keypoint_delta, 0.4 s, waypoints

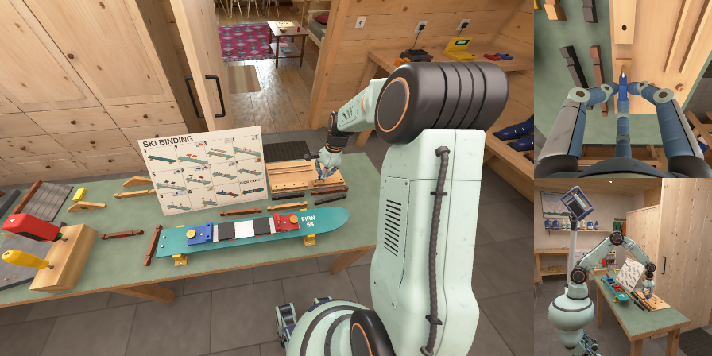R 238 605 497, 0 100 0, 36 0 93, 14, tips 0 -15 146, 13 8 147, -13 8 147. Base. Head -9 52. Camera 678, 0 78 62, 100 0 0

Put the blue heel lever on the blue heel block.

R500500500505500513495499486t500509495i489493494m511493494 B500500500
